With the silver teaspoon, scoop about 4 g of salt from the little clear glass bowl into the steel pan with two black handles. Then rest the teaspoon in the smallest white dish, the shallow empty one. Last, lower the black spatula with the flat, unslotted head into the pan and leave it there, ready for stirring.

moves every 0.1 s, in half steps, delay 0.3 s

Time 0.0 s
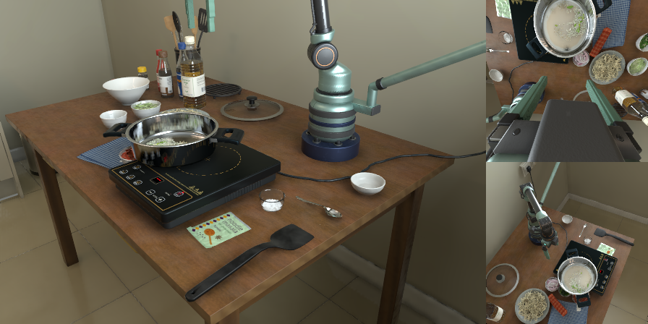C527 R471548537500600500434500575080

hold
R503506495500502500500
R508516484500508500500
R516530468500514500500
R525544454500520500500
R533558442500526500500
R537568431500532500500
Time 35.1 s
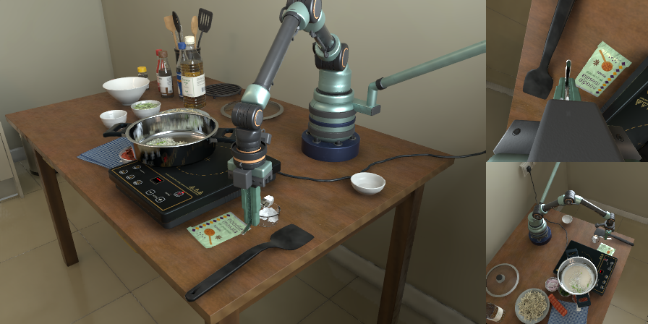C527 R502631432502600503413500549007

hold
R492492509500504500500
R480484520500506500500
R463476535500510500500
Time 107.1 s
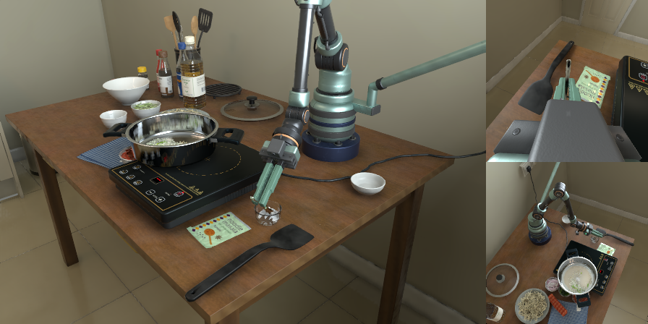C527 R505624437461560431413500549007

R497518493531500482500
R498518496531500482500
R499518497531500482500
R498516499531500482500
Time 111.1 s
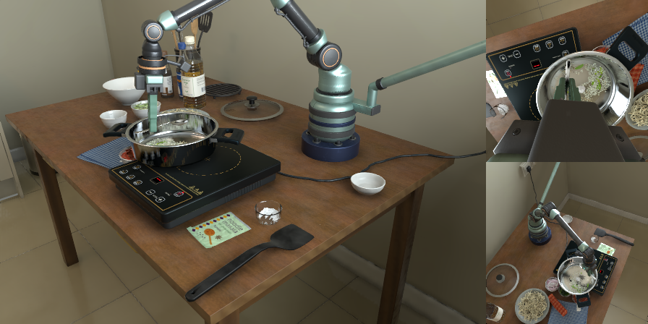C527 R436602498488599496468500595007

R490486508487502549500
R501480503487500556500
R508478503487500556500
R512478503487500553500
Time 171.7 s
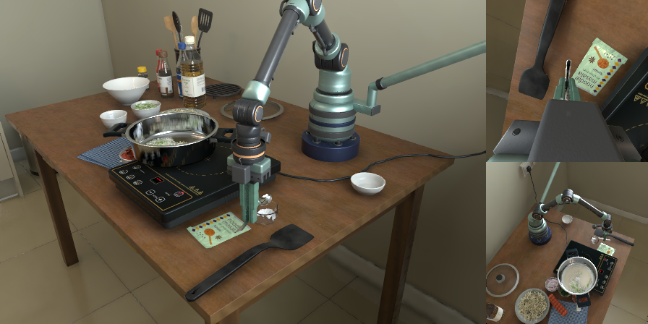C527 R501631435499600498414500551007

hold
R490492508500502500500
R479484517500506500500
R465474532500512500500
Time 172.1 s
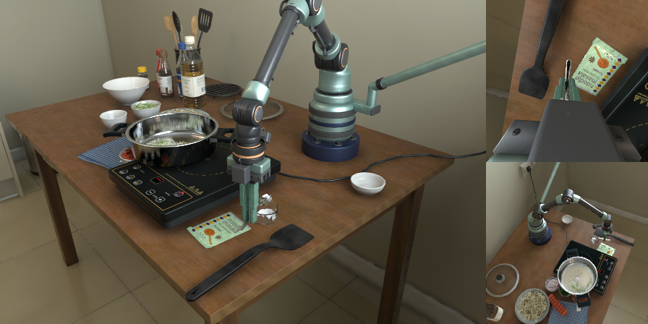C527 R501631435499600498414500551007

R452466545500516500500
R442460556500518500500
R435456560500520500500
R433454564500522500500
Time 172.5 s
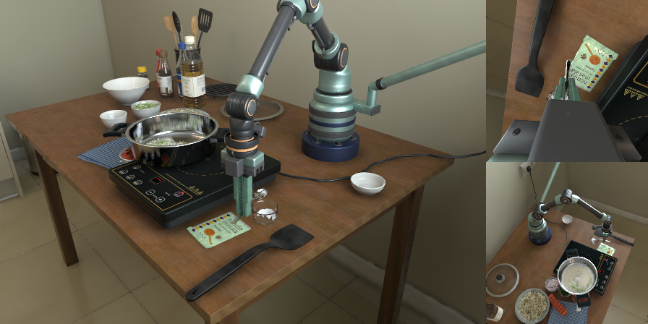C527 R495626440499600498417500556007

R433454564499522502500
R431456565499522502500
R431458565499524502500
R430462567500524500500
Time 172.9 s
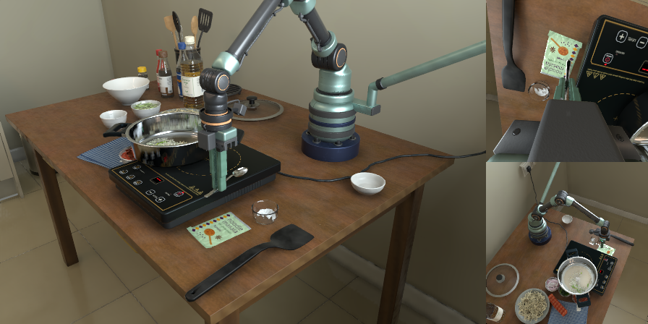C527 R481617453498600498427500568007

R430464567500522500500
R429468569499522502500
R429474569499522502500
R427480572499522502500
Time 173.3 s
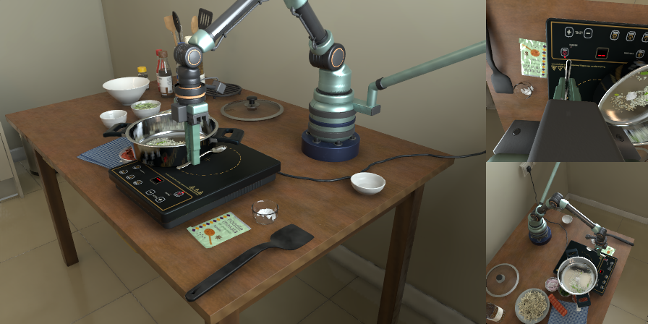C527 R465608467497600498440500580007

R429486573499522502500
R429492573499520502500
R428498575499520502500
R428502575499520502500
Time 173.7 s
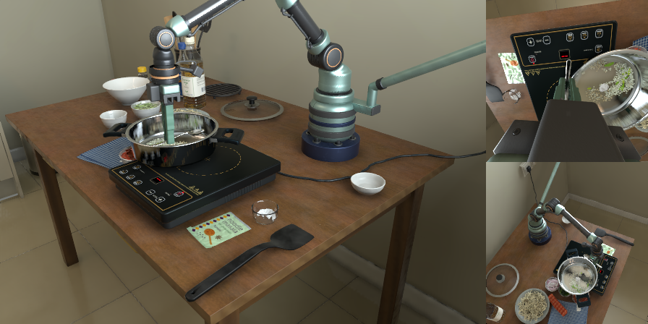C527 R449602483495600498455500589007

R432504572498520506500
R442504560496516514500
R453500546495510523500
R472494525492506535500
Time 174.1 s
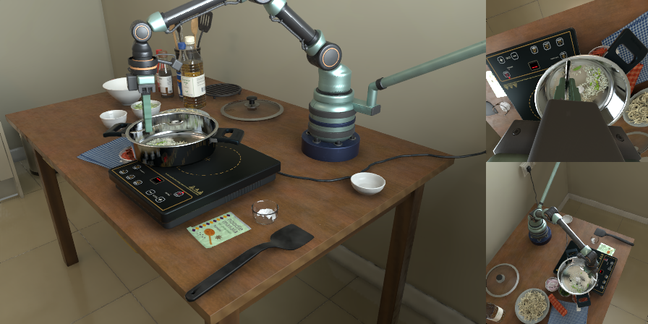C527 R433602499494600498469500595007

R487490508491502544500
R501488503489500550500
R508484503488500552500
R513482501487500553500
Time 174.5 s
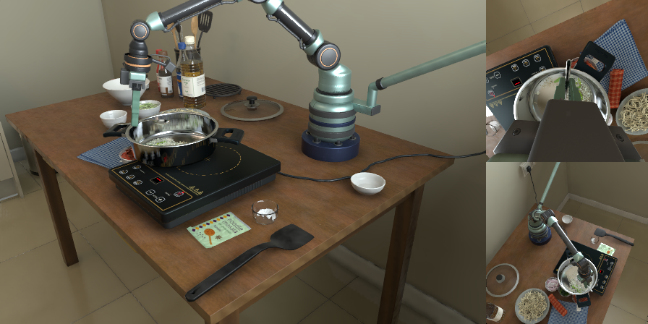C527 R425602507473596493476500597007

R515482503487500553500
R519482503488500555500
R523482505488500555500
R526484505488500552500
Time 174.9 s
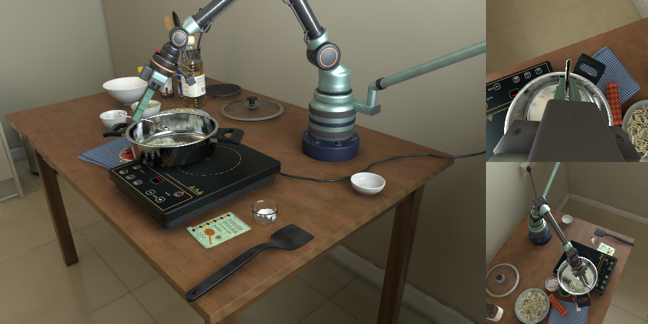C527 R427598507438577485476500597007

R524484506489500546500
R518488505492500535500
R512490503494500524500
R507494500497500512500
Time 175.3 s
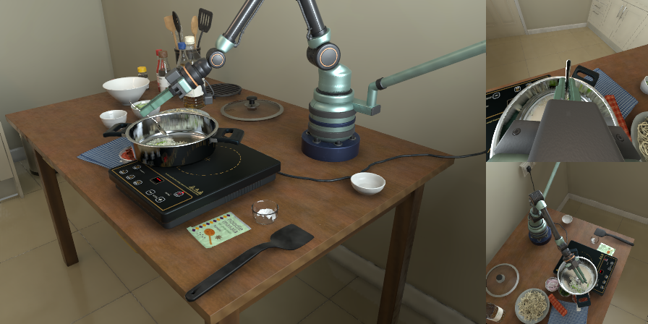C527 R432595508413545479476500597007

R503498499500500504500
R500500500
hold
hold
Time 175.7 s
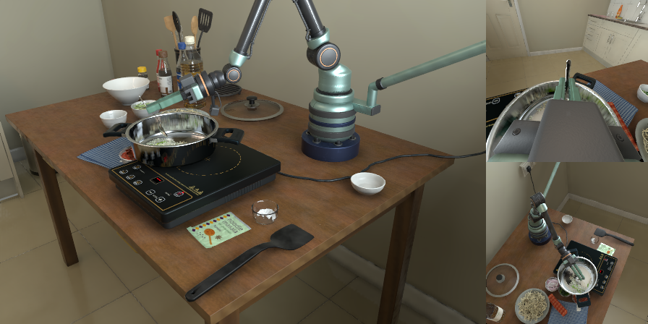C527 R435593509408531477476500597007

hold
hold
hold
hold
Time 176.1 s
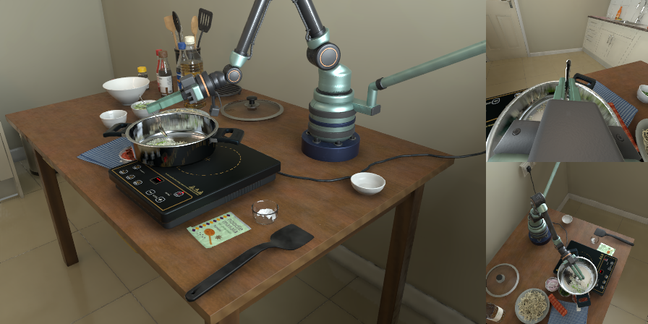C527 R435593509408530477476500597007

hold
hold
hold
hold
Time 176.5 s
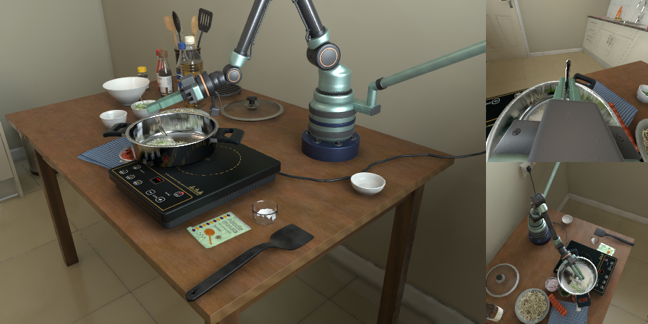C527 R435593509408530477476500597007

hold
hold
R507492485499496502500
R516484468501492503500
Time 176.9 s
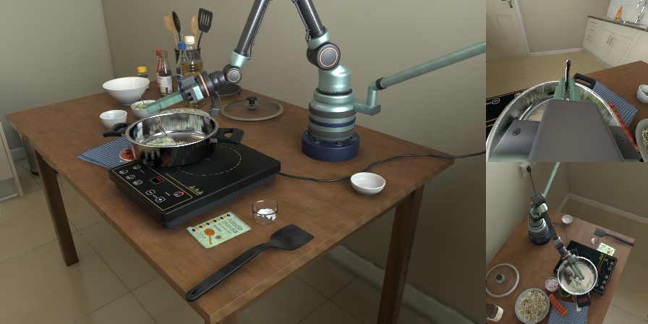C527 R435593509408530477476500597007

R529472447500486504500
R542462427500482504500
R555458412501476506500
R565460399502472508500
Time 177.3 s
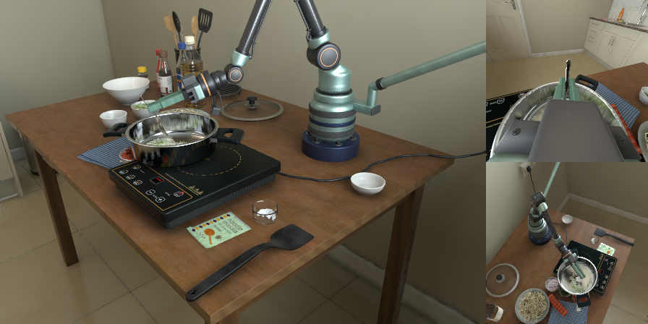C527 R437591505408529473472499596007

R572476392499470509500
R576496390496470509500
R580518392495470508500
R581536397495470508500
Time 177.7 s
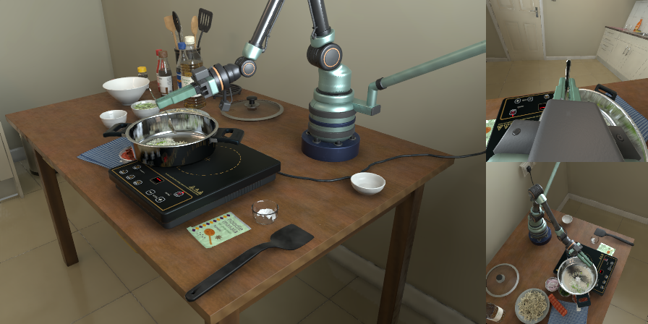C527 R450582486413525458456497590007

R585550405495470508500
R588554416494472506500
R594556425492472505500
R600556434492472505500
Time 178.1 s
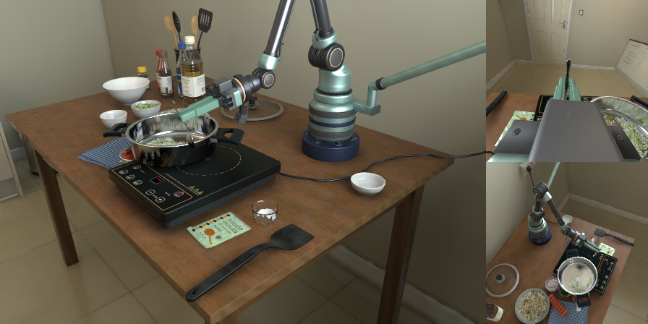C527 R467587464423517439437496578007

R608554444493472503500
R610548452493472500500
R594546468497476498500
R573546483500482500500
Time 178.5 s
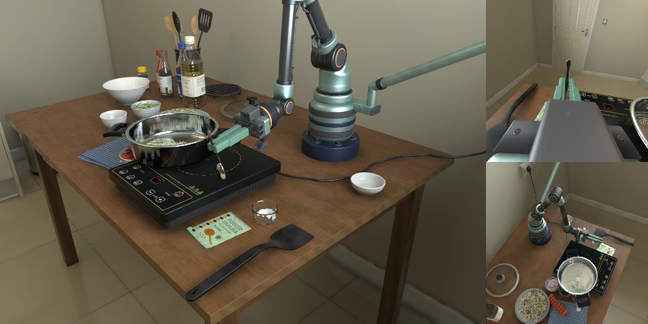C527 R487599449436511424423498564007

R540548490502490504500
R515550491506494506500
R504540493504498505500
R501526498
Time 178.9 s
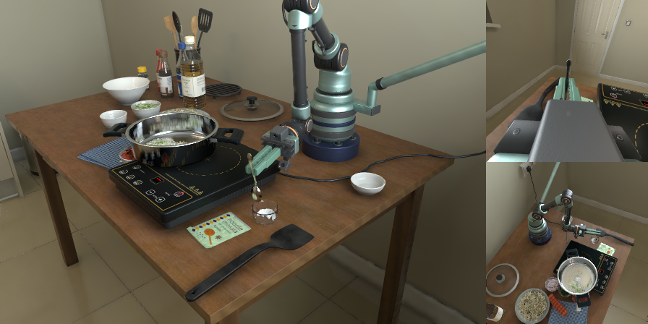C527 R505609444449509415414498552007

R500514500
hold
hold
hold
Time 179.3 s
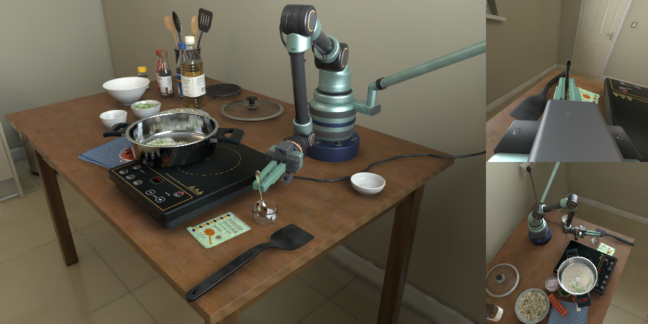C527 R506616443450509414414495550007

R492500495
R486500489502502501500
R489500488506500506500
R494500494511500509500
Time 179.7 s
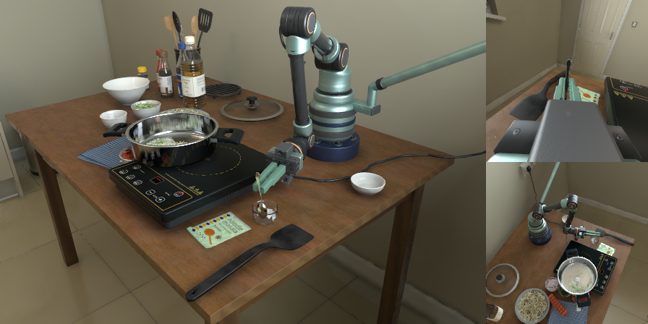C527 R506617443450509414414495550007

R501504506518498509500
R508506513521498504500
R509506515515502484500
R506508513510506463500
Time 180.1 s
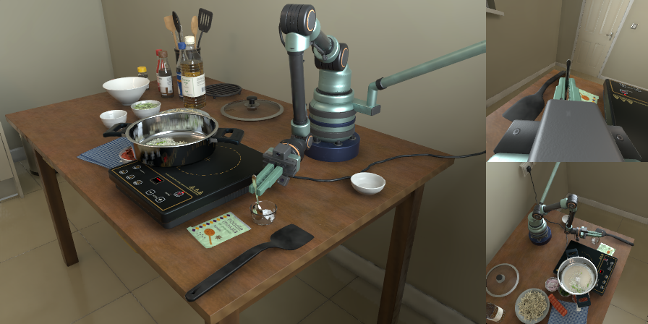C527 R504617441449512415414488550007

R497510501514508464500
R492514487521504475500
R490514482525502480500
R490516482528500482500
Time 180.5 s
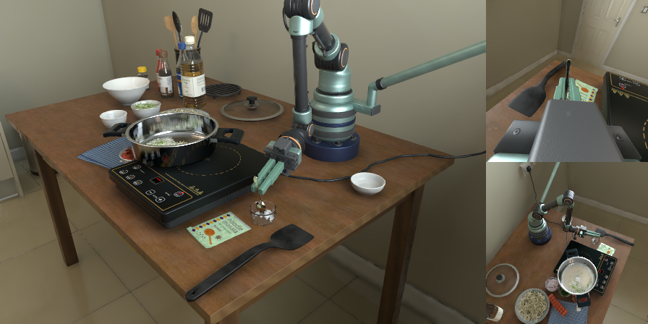C527 R505618444451530418414496550007

R491516485528500482500
R493518486528500482500
R493520486531500482500
R492520487531500482500
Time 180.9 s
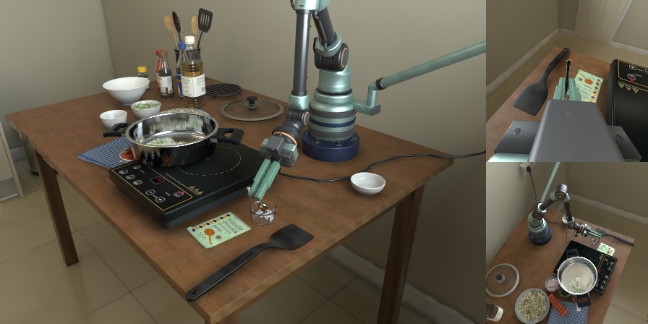C527 R503622440456552427414499551007

R492520490529502481500
R493520493530502479500
R494520494532502480500
R498520496532500480500
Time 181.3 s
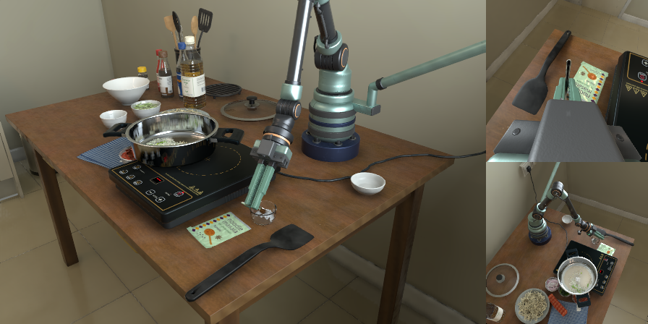C527 R501626437464572441414499551007

R499518497532500480500
R499516497531500482500
R500514500531500482500
R502514501531500482500
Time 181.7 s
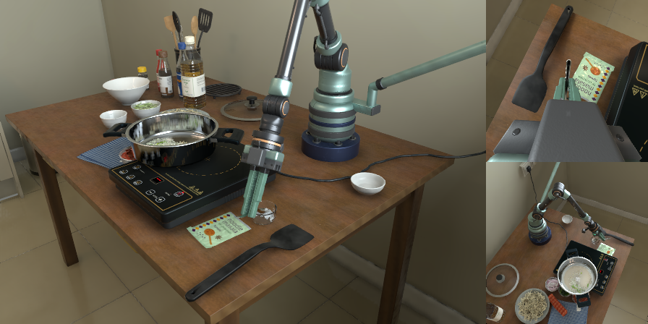C527 R500630435476589460414500551007

R502512501531500482500
R502506501528500482500
R498492499520500487500
R497482498512500493500
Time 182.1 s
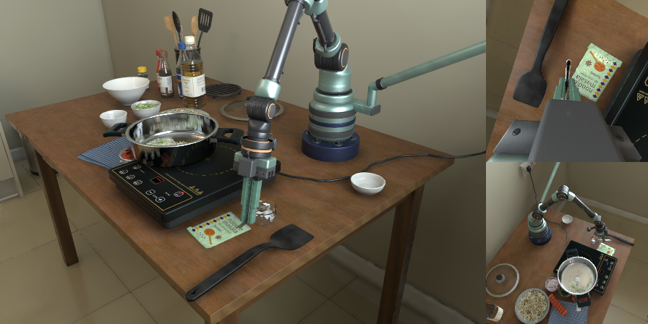C527 R500633435490598483414500551007

R498486499
hold
hold
hold
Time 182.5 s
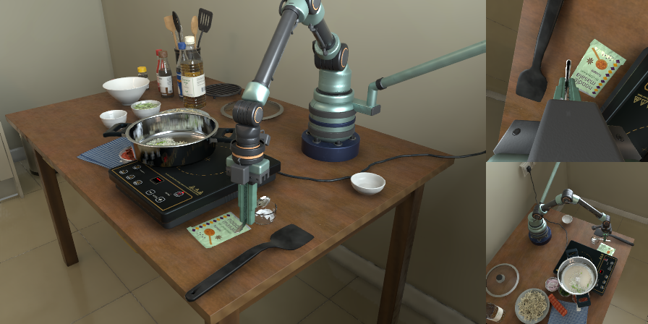C527 R499631435498600496414500551007

hold
hold
hold
hold
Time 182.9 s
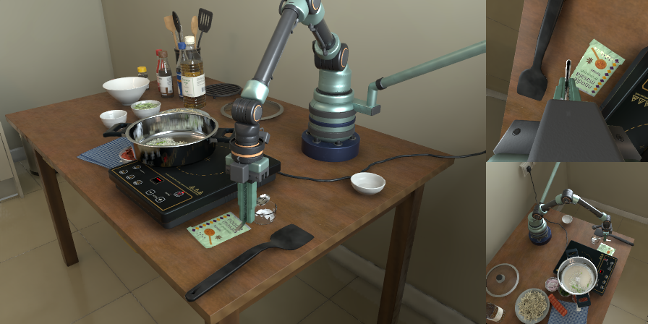C527 R499631435498600496414500551007

R490492508500504500500
R479484517500506500500
R465476532500510500500
R452468545500516500500
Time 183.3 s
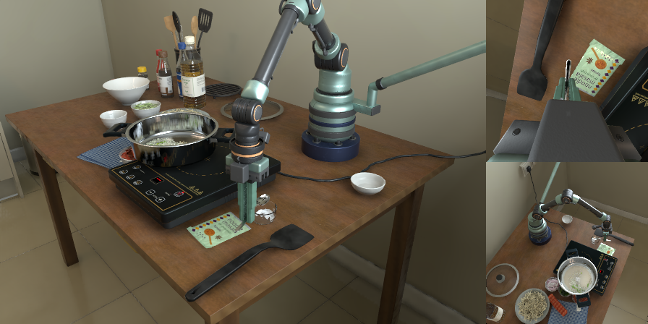C527 R499631435498600496414500551007

R442458556500520500500
R435454563500522500500
R433454564500522500500
R433456564500522500500
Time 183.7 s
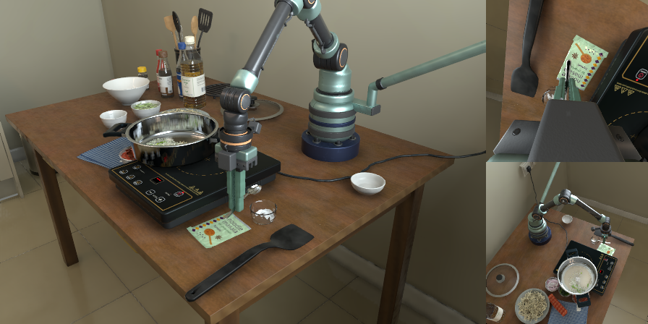C527 R491624443497600496420500559007

R433456564500522500500
R430456567499522502500
R430462567499522502500
R430466567499522502500
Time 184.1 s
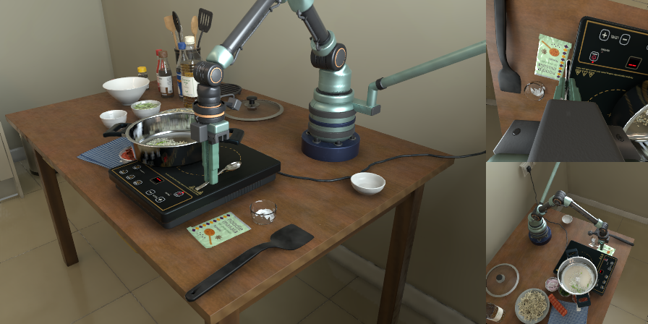C527 R476614456496600496431500572007

R432470568499522502500
R431474570499522502500
R429480573500522500500
R428484575499520502500
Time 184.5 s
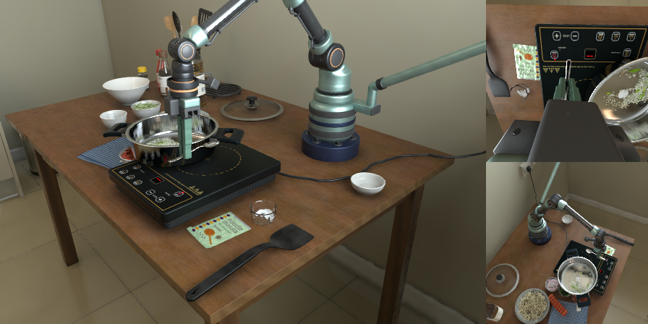C527 R460606471494600496444500583007

R428492575499520502500
R428496575499520502500
R429502576499520502500
R433504574498520506500
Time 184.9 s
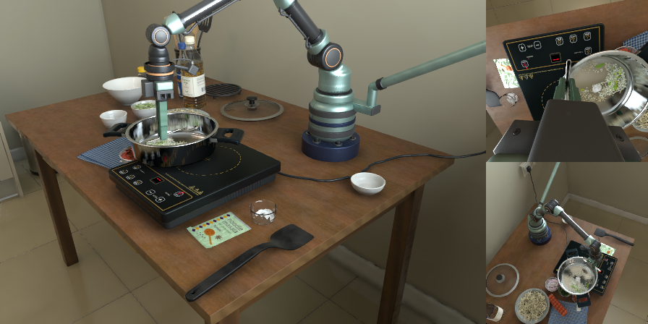C527 R445602487493600497458500591007

R445502560496516514500
R456498543494510524500
R473492523492504535500
R489486510489502546500
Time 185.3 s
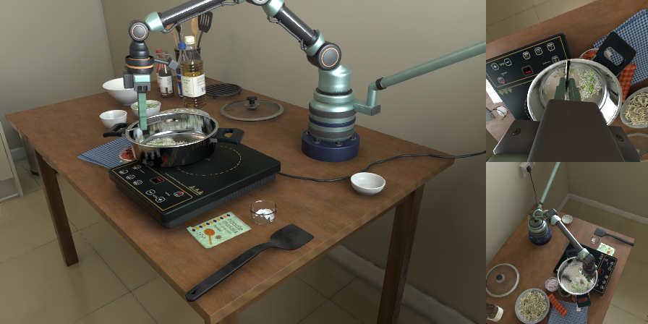C527 R430602502489599497472500596007

R501482503488500552500
R509478501487500553500
R513478501487500553500
R515478503487500553500
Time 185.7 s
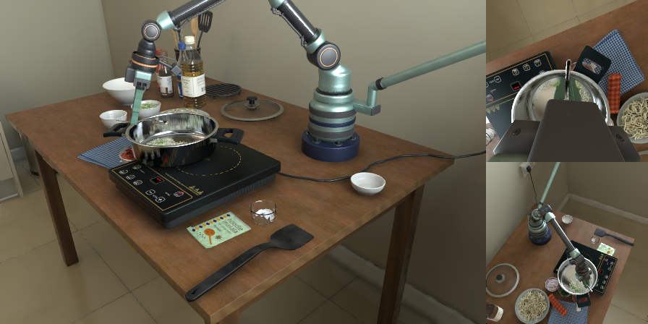C527 R425600507461591490476500597007

R518478505487500553500
R523480505488500552500
R524482506489500550500
R524484506489500546500
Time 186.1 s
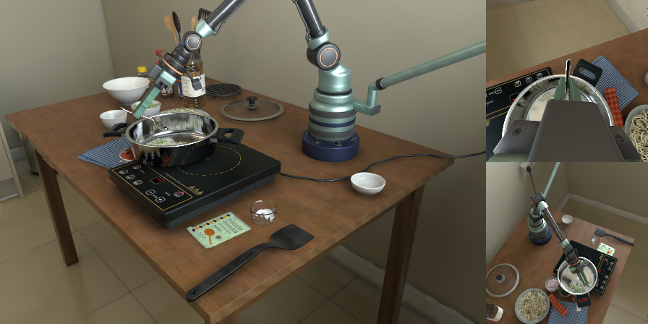C527 R428595507428567482476500597007

R518488505493500533500
R512490503495500523500
R506494502497500512500
hold
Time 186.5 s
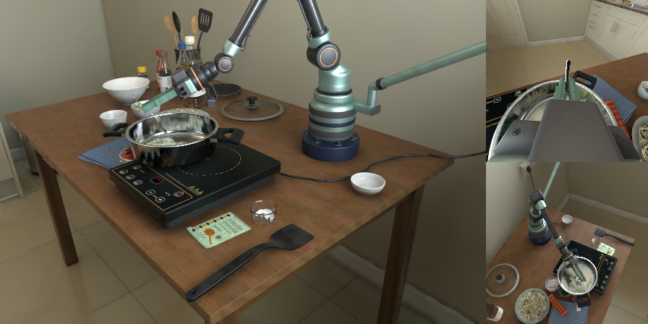C527 R433592509409536478476500597007

hold
hold
hold
hold
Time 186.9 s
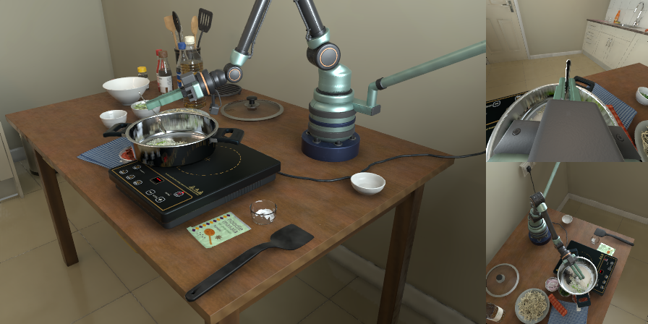C527 R435591509407528477476500597007

hold
hold
hold
hold
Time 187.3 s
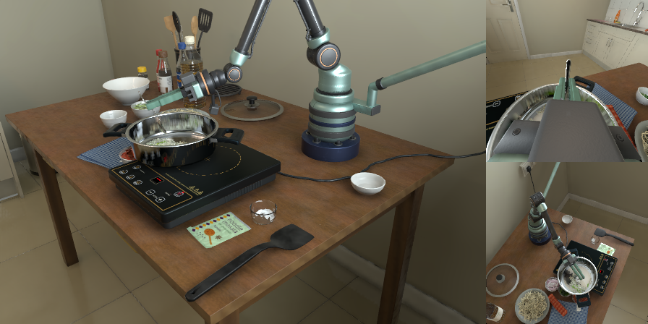C527 R434591509407528477476500597007

hold
hold
hold
hold
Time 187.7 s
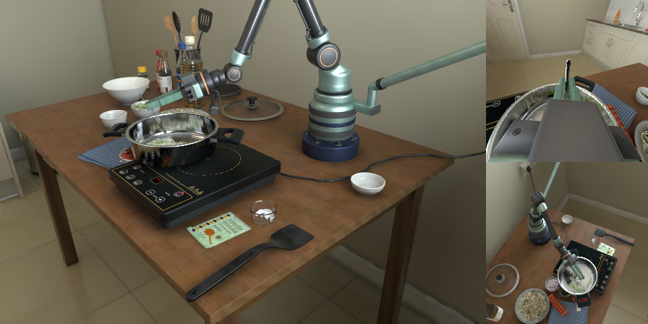C527 R434591509407528477476500597007

hold
R503500499
R512496493502498497500
R524492485504496491500
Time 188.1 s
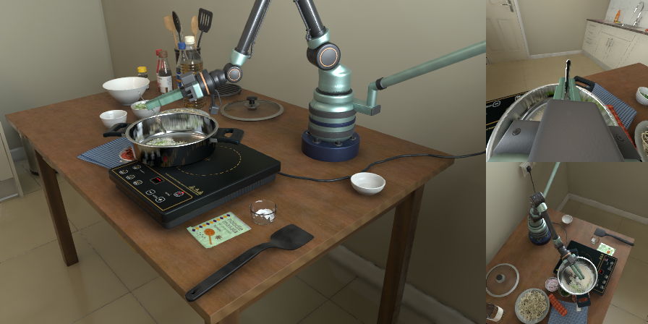C527 R434591509407528477476500597007

R544486476506492483500
R565482466511488476500
R584484455512482470500
R601488447516478465500
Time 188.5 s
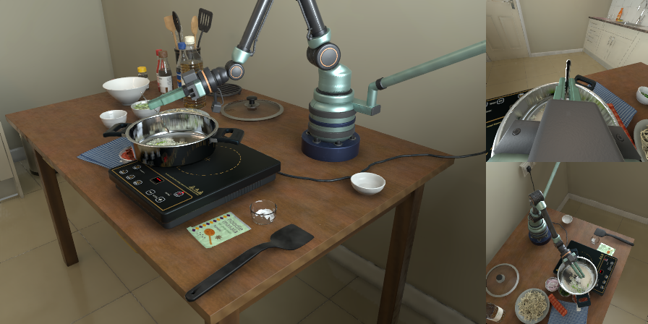C527 R439590507409534475474499596007

R608496444517476463500
R612504441517474463500
R613512440517472466500
R615516441518470469500
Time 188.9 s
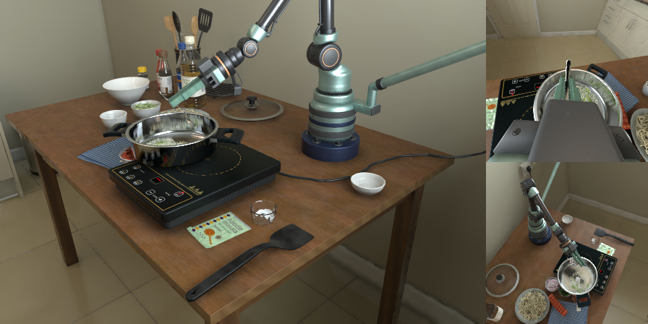C527 R458587498423556469460496592007

R616522442518468469500
R615528444518468471500
R614534445519466474500
R615536448519466479500
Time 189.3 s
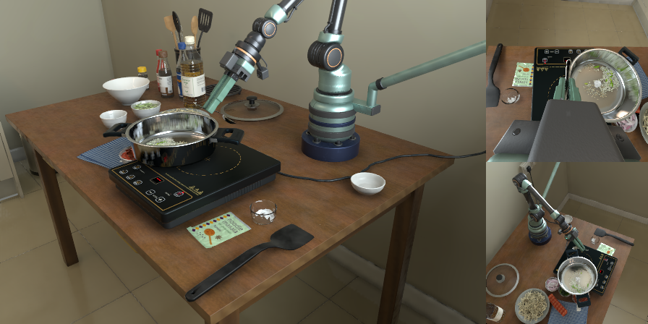C527 R482589487447577465441496581007

R616540449517464480500
R616542454518464483500
R618544457517464485500
R616546461516464486500
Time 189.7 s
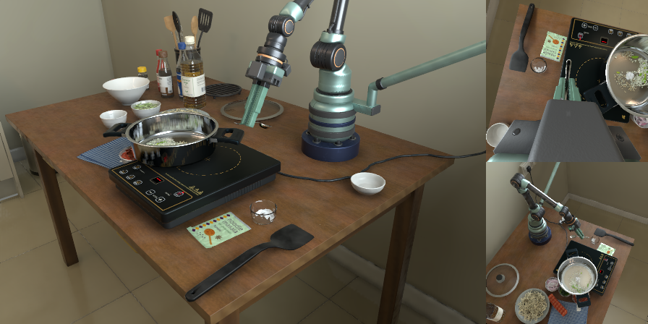C527 R506597477470589467422498563007

R618548465515462491500
R616548468512460493500
R617550474510460495500
R617548478509462497500
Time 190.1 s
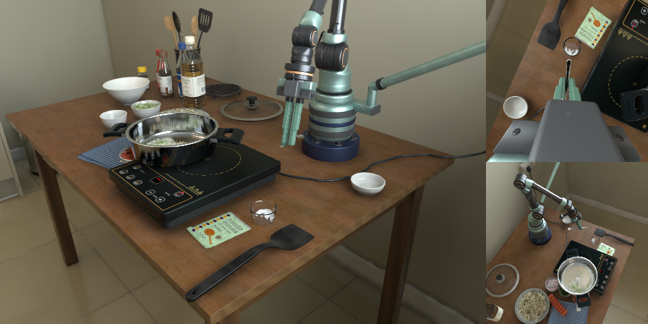C527 R530606470487596473408499540007

R619548482507460497500
R617548485503462499500
R610546488501464498500
R598540492498470499500
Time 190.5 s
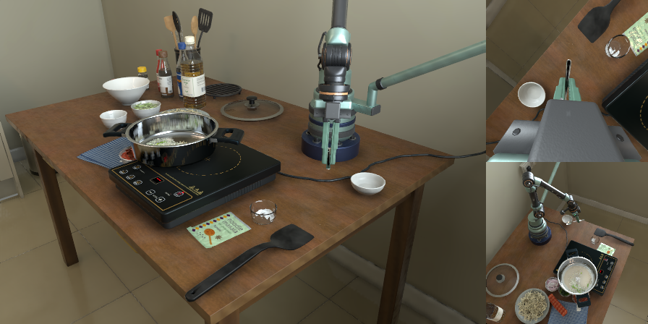C527 R553617466497598479401500511007

R576530497498478499500
R552520498498484499500
R527510499
hold
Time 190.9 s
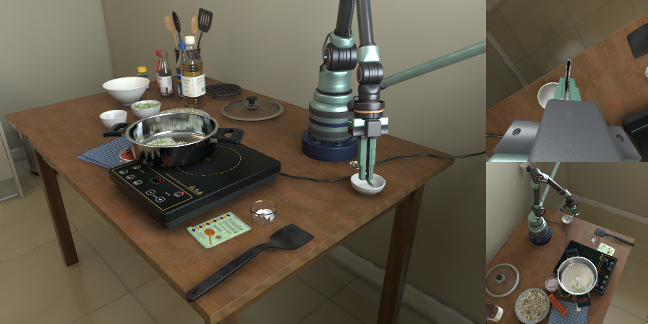C527 R574626464503598480401500486007

hold
hold
hold
hold
